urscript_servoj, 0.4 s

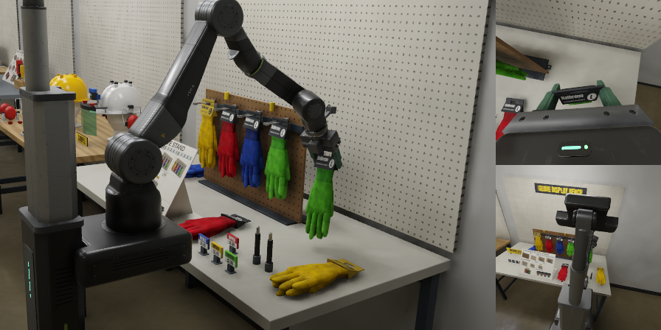R joints 2 41 80 17 29 -32, 693 -57 283, 53 12 -84, 28 -96 4, 71. Torso joints 535. Base. Camera -533 -1320 718, 57 78 -25, 81 -58 4
servoj([0.0417, 0.7073, 1.3937, 0.3013, 0.5045, -0.5619])
rq_move(91)
set_torso([0.535])
set_base([0.000, 0.000, 0.0000])

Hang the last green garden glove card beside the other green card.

servoj([-0.1257, 0.6141, 1.6097, -0.0306, 0.2925, -0.0459])
rq_move(99)
